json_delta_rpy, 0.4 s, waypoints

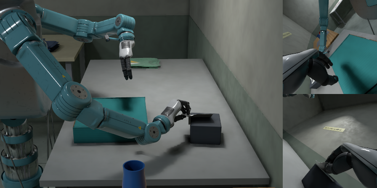R 615 -293 99, 73 47 -49, 41 27 87, 0, tips 16 42 123, 21 53 125, 4 54 124. L 459 -53 192, 12 -9 -99, 24 97 -6, 36, tips 15 -21 125, 21 -72 125, 4 -73 125. Base. Camera 121 -1550 681, 24 91 -35, 97 -26 -1

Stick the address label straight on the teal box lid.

{"right": {"position": {"x": -5.7, "y": 2.9, "z": 12.2}, "rotation": {"roll": 0.1, "pitch": 0.0, "yaw": 0.0}, "thumb": {"thumb_x": -0.1, "thumb_y": 0.9, "thumb_z": -0.9}, "index": {"index_x": 0.2, "index_y": -2.2, "index_z": -1.1}, "middle": {"middle_x": 0.0, "middle_y": -0.1, "middle_z": 0.6}}, "left": {"position": {"x": 0.1, "y": -0.1, "z": -0.1}, "thumb": {"thumb_x": -0.2, "thumb_y": 0.1, "thumb_z": 0.0}, "index": {"index_x": 0.0, "index_y": 0.1, "index_z": 0.0}, "middle": {"middle_x": 0.0, "middle_y": 0.1, "middle_z": 0.0}}, "base": {"forward": -0.1, "left": 0.0, "turn_left": 0.0}}
